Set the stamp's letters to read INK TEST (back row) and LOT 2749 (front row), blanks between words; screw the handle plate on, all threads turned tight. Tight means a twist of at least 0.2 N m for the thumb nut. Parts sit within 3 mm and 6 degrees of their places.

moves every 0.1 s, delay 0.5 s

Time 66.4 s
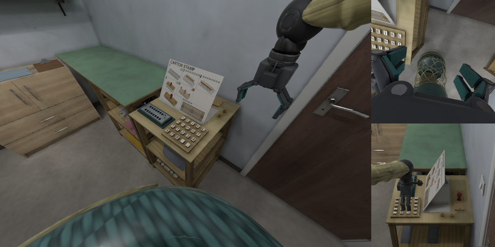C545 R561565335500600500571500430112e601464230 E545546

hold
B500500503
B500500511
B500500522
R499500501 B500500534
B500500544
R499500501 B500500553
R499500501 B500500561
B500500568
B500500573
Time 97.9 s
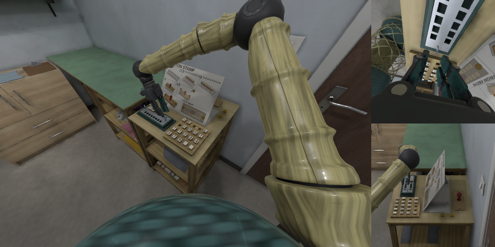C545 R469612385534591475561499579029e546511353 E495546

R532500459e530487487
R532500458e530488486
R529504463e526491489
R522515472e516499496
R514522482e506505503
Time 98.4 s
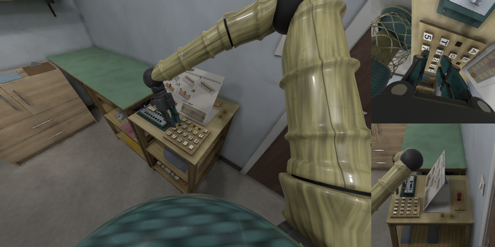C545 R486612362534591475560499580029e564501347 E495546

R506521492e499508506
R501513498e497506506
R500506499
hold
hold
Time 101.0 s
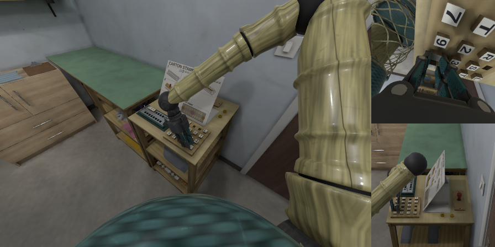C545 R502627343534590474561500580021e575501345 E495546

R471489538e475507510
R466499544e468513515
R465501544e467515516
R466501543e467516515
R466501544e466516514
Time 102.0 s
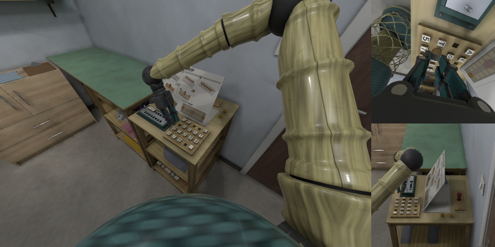C545 R481611370534590474561500579021e563502348 E495546

R468504541e461527508
R475515532
R483525521
R492526511
R497519503501501501500
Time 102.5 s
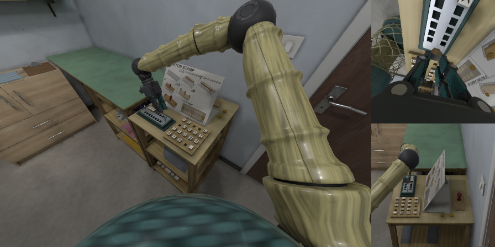C545 R463611394534590473561501579021e543513354 E495546

R500510500
hold
hold
hold
hold
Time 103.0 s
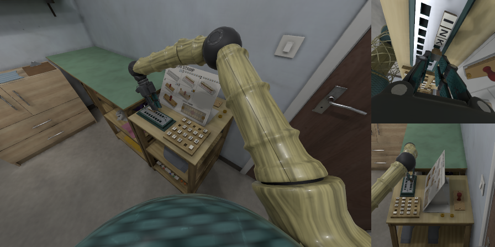C545 R453620406534590474561500579021e527527358 E495546

R500501500
R499503500
R499504500
R500505500
R500505500
R500505500
R500505500
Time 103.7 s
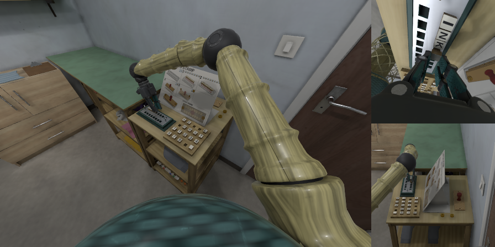C545 R453622407533591474562500579021e528528359 E495546

R500505500
R500504500
hold
hold
R500500500
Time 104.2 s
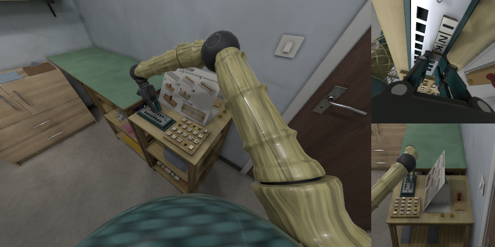C545 R453624407533591474562500579021e527529359 E495546

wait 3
R500500500500500500510
R500500500500500500508
hold
hold
R500498499
R500493499
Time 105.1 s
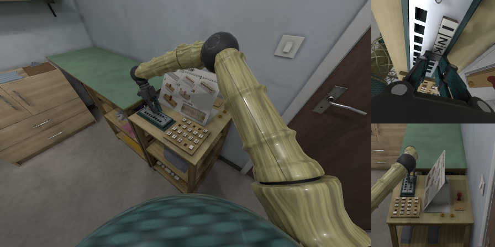C545 R453626407533591474562500579021e527530359 E495546

R500484499
R501471498
R507467492e512478494
R519476479e526474494
R529489468500499500500e536472493
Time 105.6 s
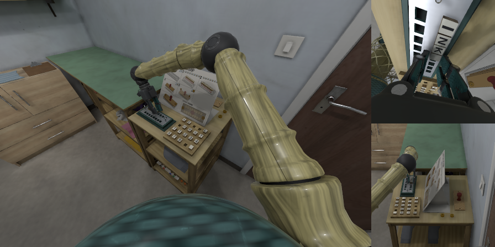C545 R453626407533591474562500579029e527530359 E495546

R533495463e539473492
R534498461e538475491
R534499461e537479491
R534500462499500499500e536481490
R534500462e534483490
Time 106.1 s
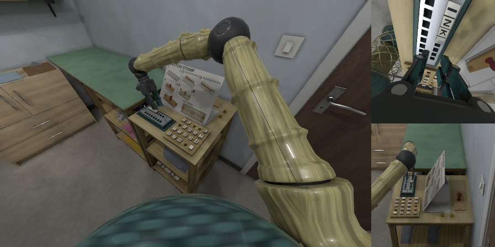C545 R457614402533591474561500579029e533520356 E495546

R531505464e530487491
R524515472e520496497
R515522484e510504502
R506521493e502508505
R501514498
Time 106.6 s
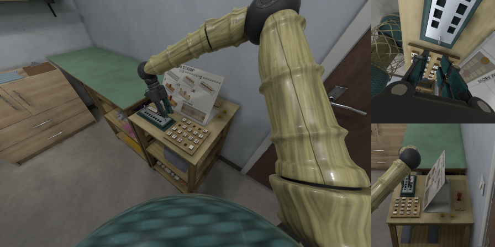C545 R475612381534591475560499580029e553506351 E495546

hold
hold
hold
R500503500
R499506500
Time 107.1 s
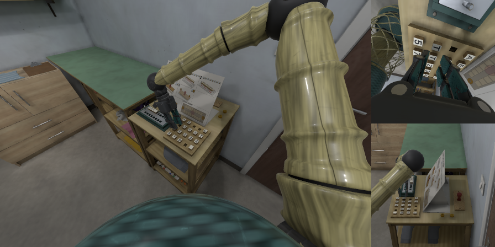C545 R486620369534591475561500580029e563505349 E495546

R499511500
R500513500
R500511500
R500507500
hold
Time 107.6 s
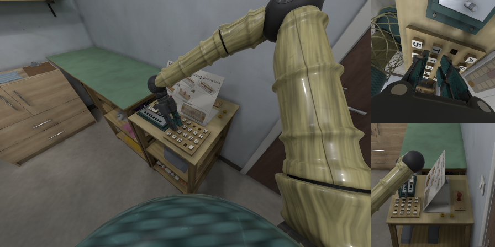C545 R486622369534591475561500580029e562506350 E495546

hold
R500500500500500500485
hold
hold
hold
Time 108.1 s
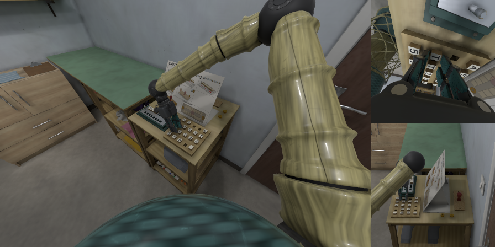C545 R486627369534590474561500580029e560508352 E495546

hold
R500498500
R500496500500500500490
R499488500e505496497
R499479501e507492495
R496468505e505487492
R490462510500500500500e499486491
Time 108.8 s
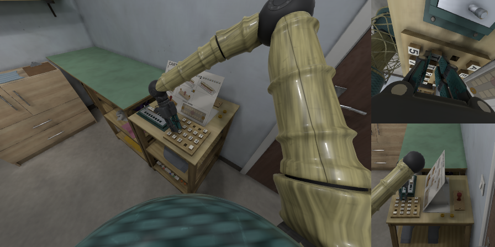C545 R486628369534590474561500580021e560508352 E495546

R479473523e484498499
R469489536e470511508
R464500542e462520513
R463501543e460522512
R463501542e460525511
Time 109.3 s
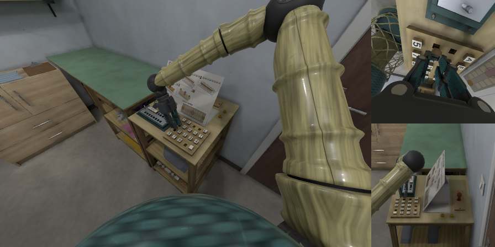C545 R485619370534591475561500580021e562505349 E495546

R465504540501501501500
R472515531
R481525521501500500500
R491525510
R497519503
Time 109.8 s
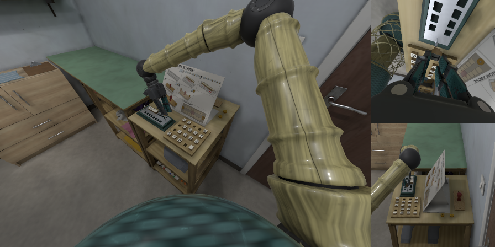C545 R470611388534590474561500579021e548510353 E495546

R500510500
hold
R500501500
hold
hold
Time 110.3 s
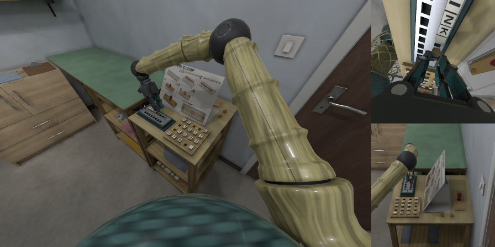C545 R457619403534590473562500579021e532523357 E495546

hold
R500501500
R501503500
R501504500
R500504500e502505502
R500504499
R500505499
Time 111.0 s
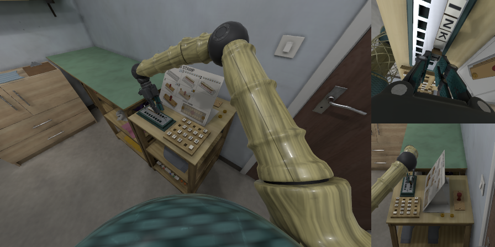C545 R457622403533591474561500579021e531524358 E495546

R500504500
R500504500
R500504500
R500505500
hold
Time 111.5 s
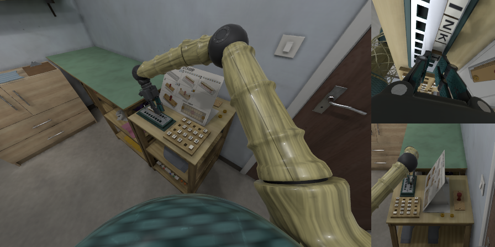C545 R457624403533591474561500579021e532525358 E495546

R500502500
R500500500
hold
hold
hold
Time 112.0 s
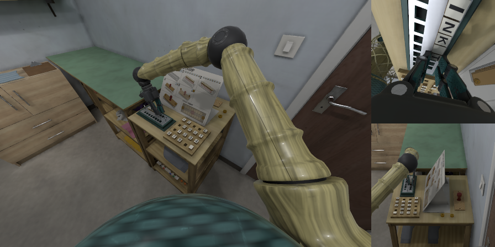C545 R457626403533591474561500579021e531527359 E495546

hold
hold
R500500500500500500510
R500500500500500500508
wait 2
R500496499
R500490499
R501479499
R504467498
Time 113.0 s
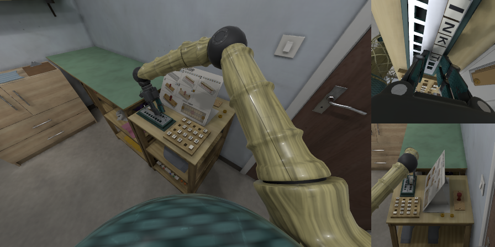C545 R458626403533591474561500579029e531527359 E495546

R516468493e520477493
R533480486e537477494
R546493481e546478494
R550498480e548480493
R550499479500499500500e547482491
R550500478e546484490
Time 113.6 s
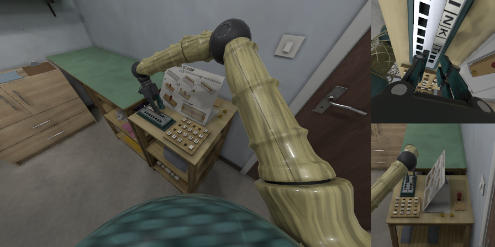C545 R459615402533591474561500579029e536518356 E495546

R551500479e546486488
R551500479499500499500e545488487
R544506481e538493490
R534516486e527500496
R521522491e515506501
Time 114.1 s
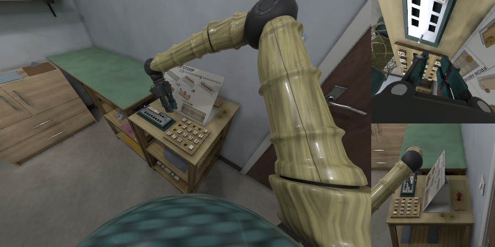C545 R481612393533591475561500579029e556509352 E495546

R509520496
R502513499
hold
hold
hold
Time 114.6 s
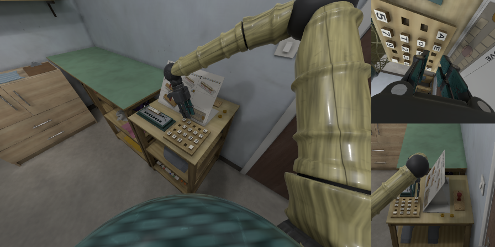C545 R505615383533591475560499580029e578504347 E495546

hold
R499503500
R499506500
R499510500
R499512500
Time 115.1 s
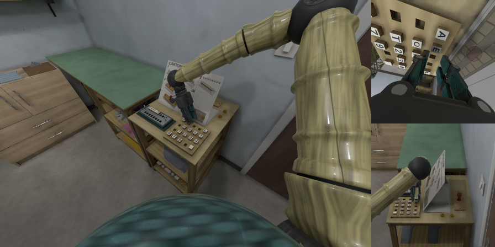C545 R507621382534591475560500580029e578506348 E495546

R500511499
R500507500
R500503500
hold
R500500499500500500485
hold
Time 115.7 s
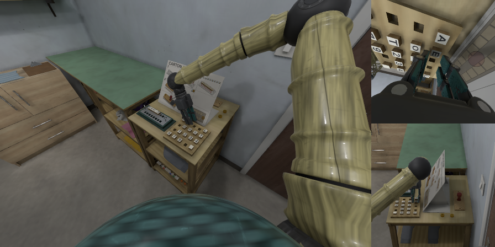C545 R507625382534591475560500580029e577508349 E495546

R500500500
hold
hold
R500499500
R500496500500500500490e504501500
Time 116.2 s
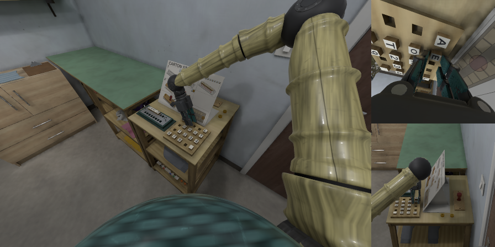C545 R507627382534591475560500580025e577509350 E495546

R500489500
R499482500
R496470500
R490464503e499486491
R475472509e484494499
R461487516e467504508
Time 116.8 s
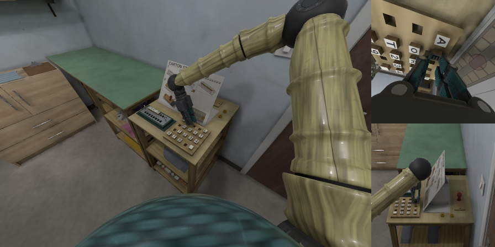C545 R507626382534591475560500580021e577509350 E495546

R452497519e457510512
R451500519e456512512
R452500518e457513511
R452501518501501501500e457515510
R452502518e456517508
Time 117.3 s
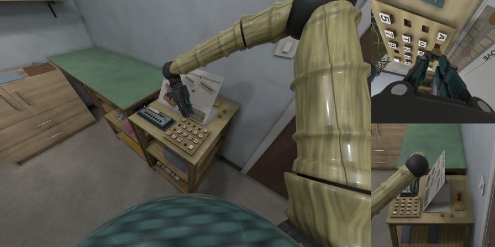C545 R500611385533591475560500580021e575504347 E495546

R455504517e458519507
R466515513
R480526508
R492525504
R498516501
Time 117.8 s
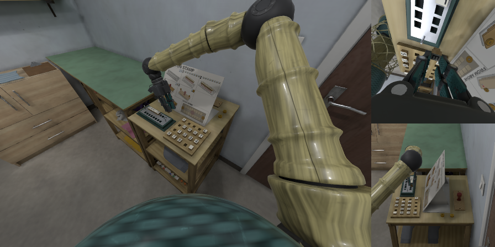C545 R471611396534591474561500579021e547512354 E495546

R500508499
R500503500500500500500
hold
hold
hold
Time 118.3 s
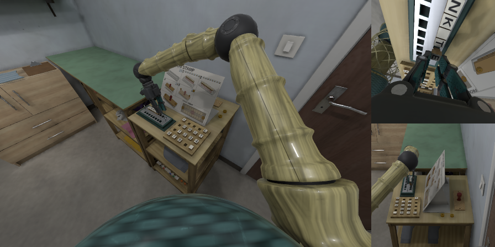C545 R461620400533591474561500579021e536520356 E495546

R500500499
R500503500
R501504500
R501505500
R500505500
R500505500
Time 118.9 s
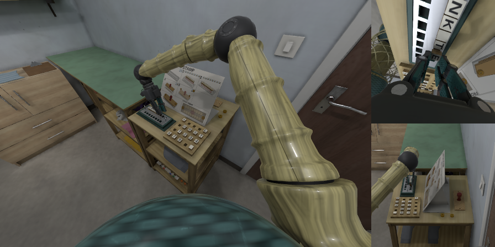C545 R461621400533591474561500579021e535521357 E495546

R500505500e502506503
R500505500e502506503
R500505500e500504502
Re500501500
R500500500
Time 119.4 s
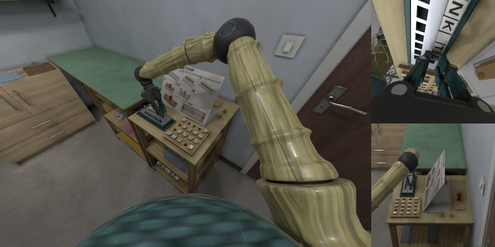C545 R461624400533591474561500579021e535522358 E495546

hold
hold
hold
hold
hold
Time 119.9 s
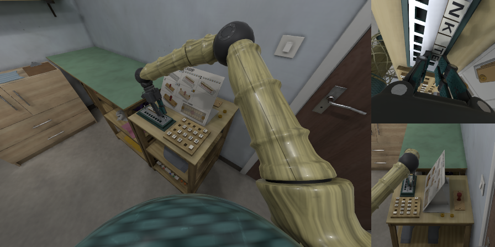C545 R461626401533591474561500579021e535524359 E495546

R500500499500500500510
R500500499500500500508
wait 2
R500498500
R500492500
R500484499500500501500
R502473496501500502500
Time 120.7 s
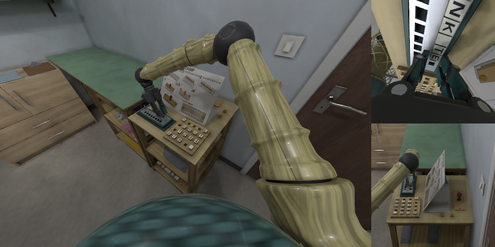C545 R461626400533591474561500579029e536524358 E495546

R506467493503500504500e522475491
R513476485507500509500e540471490
R520489478510500513500e554470487
R522497474511500514500e558473485
R521499474510500515500
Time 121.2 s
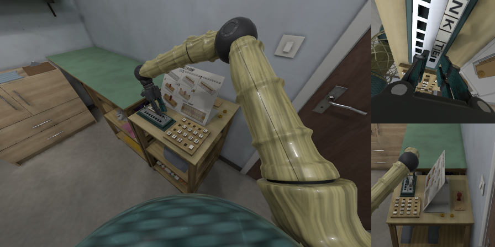C545 R462621400532591474561501579029e536522357 E495546

R521500474510500515500
R522500474511500515500
R521499474511500515500
R521499475510500515500e551488477
R521500475510500514500e549490477
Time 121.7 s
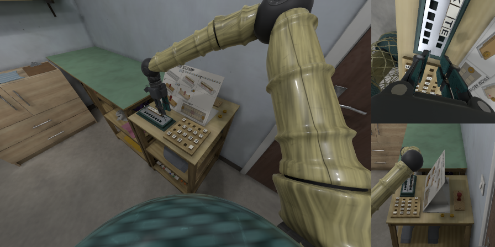C545 R470613390514598490561499579029e558507351 E495546

R521502476510500514500e542490476
R518511478509499512500e530492481
R513519482507499509500e517497490
R507520491503500505500
R502516497
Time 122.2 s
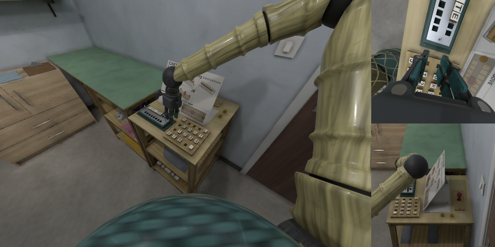C545 R482613376486598511561500579029e586496339 E495546

R500508500500500500500
hold
hold
R500500500
hold
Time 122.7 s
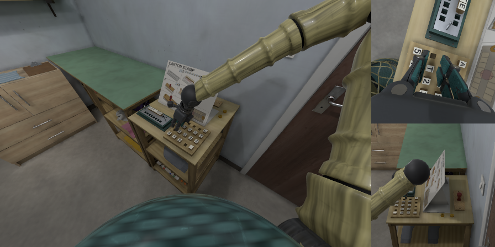C545 R489620367470593523560500580029e599494331 E495546

hold
R500502500
R499506500
R499510500
R499512500
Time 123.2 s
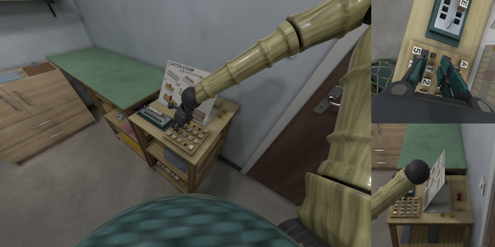C545 R489621367470593523560500580029e598494332 E495546

R500511500
R500507500
R500503499
hold
hold
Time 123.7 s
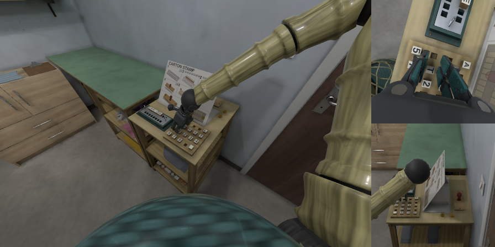C545 R488625367470593522560500580029e597495333 E495546

R499500500500500500485
hold
R500500500
hold
hold
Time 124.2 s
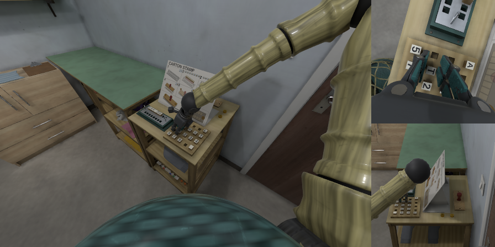C545 R488627367470593523560500580029e595496335 E495546

R500499500
R500496500500500499490
R499490500e504497496
R499482500e508495492
R498470503e511491487
R494463507e510491487
R483472520500501500500e498499500
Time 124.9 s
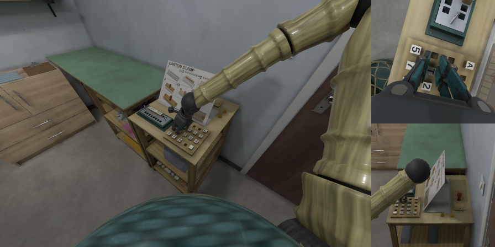C545 R488627367470593523560500580021e595496335 E495546

R473487533
R468497540
R467500541500500501500e474515523
R469500540e475517523
R470503539e474517521
